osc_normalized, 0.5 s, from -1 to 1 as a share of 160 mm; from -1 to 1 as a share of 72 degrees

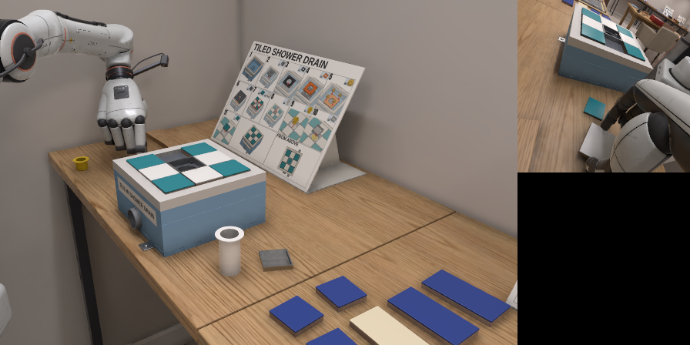R 650 -242 29, 2 -11 -99, -99 -15 0, 32, tips 21 29 176, 21 103 178, 9 62 91, -14 58 81, -31 59 73. Base. Camera -471 -483 492, 91 -4 -41, -3 -100 1

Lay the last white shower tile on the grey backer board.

[-0.190, -0.103, 0.563, 0.002, -0.002, 0.116, 0.74, 0.000, 0.000, 0.000, 0.000, 0.000, 0.000, 0.000, 0.011, -0.009, 0.003, 0.018, -0.007, 0.000, 0.000, 0.000, 0.000, 0.000, 0.000]
